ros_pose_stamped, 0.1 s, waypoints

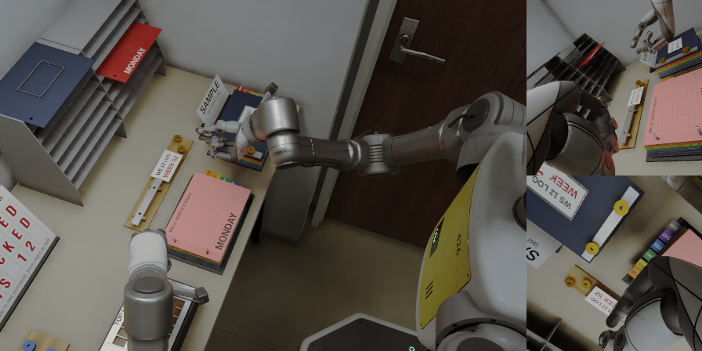R 653 -234 165, 97 1 -23, -23 0 -97, 0, tips 17 39 134, 17 62 135, 7 47 79, -11 44 71. L 618 90 160, 13 -23 -96, -49 83 -27, 0, tips 25 -68 94, 24 -58 110, 6 -43 69, -11 -41 63. Base. Camera 346 483 1128, 12 -56 -82, -95 -31 8
right_pose: {position: {x: 0.6526, y: -0.2344, z: 0.1651}, orientation: {x: -0.555, y: 0.554, z: -0.437, w: 0.441}}
right_gripper: {position: 0.0000}
right_thumb: {thumb_x: 0.0167, thumb_y: 0.0394, thumb_z: 0.1339}
right_index: {index_x: 0.0172, index_y: 0.0621, index_z: 0.1351}
right_middle: {middle_x: 0.0072, middle_y: 0.0470, middle_z: 0.0790}
right_ring: {ring_x: -0.0109, ring_y: 0.0438, ring_z: 0.0712}
left_pose: {position: {x: 0.6181, y: 0.0896, z: 0.1604}, orientation: {x: -0.259, y: 0.956, z: -0.131, w: 0.034}}
left_gripper: {position: 0.0000}
left_thumb: {thumb_x: 0.0251, thumb_y: -0.0680, thumb_z: 0.0943}
left_index: {index_x: 0.0238, index_y: -0.0578, index_z: 0.1099}
left_middle: {middle_x: 0.0059, middle_y: -0.0431, middle_z: 0.0690}
left_ring: {ring_x: -0.0109, ring_y: -0.0411, ring_z: 0.0630}
base: {forward: 0.0000, left: 0.0000, turn_left: 0.000}

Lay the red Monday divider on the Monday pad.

right_pose: {position: {x: 0.6798, y: -0.2572, z: 0.1740}, orientation: {x: -0.574, y: 0.564, z: -0.421, w: 0.418}}
right_gripper: {position: 0.0007}
right_thumb: {thumb_x: 0.0168, thumb_y: 0.0398, thumb_z: 0.1339}
right_index: {index_x: 0.0177, index_y: 0.0619, index_z: 0.1353}
right_middle: {middle_x: 0.0071, middle_y: 0.0470, middle_z: 0.0789}
right_ring: {ring_x: -0.0109, ring_y: 0.0439, ring_z: 0.0704}
left_pose: {position: {x: 0.6179, y: 0.0896, z: 0.1609}, orientation: {x: -0.261, y: 0.955, z: -0.133, w: 0.036}}
left_thumb: {thumb_x: 0.0241, thumb_y: -0.0655, thumb_z: 0.1028}
left_index: {index_x: 0.0230, index_y: -0.0501, index_z: 0.0754}
left_middle: {middle_x: 0.0059, middle_y: -0.0430, middle_z: 0.0703}
base: {forward: 0.0006, left: 0.0003, turn_left: 0.000}
